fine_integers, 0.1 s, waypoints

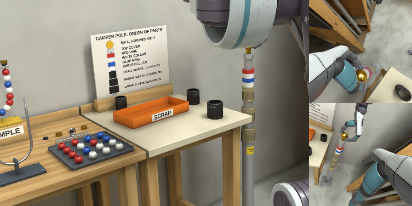R 538 -364 1166, 0 0 -100, 100 0 0, 119, tips 21 -14 152, 30 130 154, 6 130 155. L 791 -186 1110, -2 50 -87, -2 87 50, 42, tips 20 -25 153, 30 -87 154, 6 -88 154. Camera -815 522 1367, 95 -15 -29, -18 -98 -7
53806,-36356,116598,-22204,-22217,36,11900,2127,-1359,15191,2994,12959,15360,574,13027,15451,79144,-18578,111008,392,-30222,-8105,4173,2001,-2505,15285,2963,-8658,15411,558,-8779,15358

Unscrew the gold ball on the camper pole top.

53979,-36313,116592,-22210,-22227,2,11900,2124,-1353,15192,2996,12954,15362,572,13023,15453,79979,-18607,110424,12222,-25505,-6678,2651,2302,-5212,14685,2904,-7273,15093,607,-8114,15244
